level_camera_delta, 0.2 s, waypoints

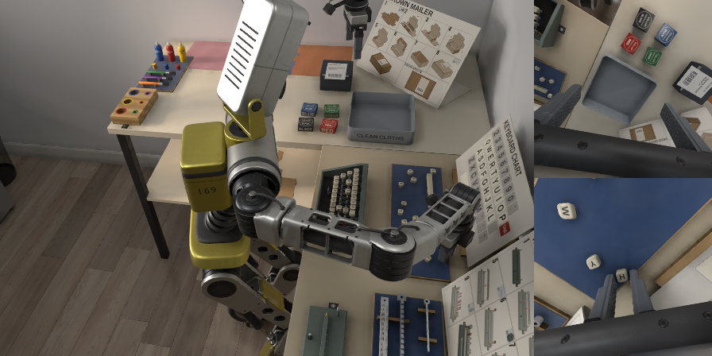R 395 1029 760, 0 100 0, 74 0 68, 20. L 215 735 1344, 0 100 0, -7 0 100, 110. Base. Camera 1051, -5 69 72, 100 7 0

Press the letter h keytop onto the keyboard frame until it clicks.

R499501500500500500480 L500500500 B500500500
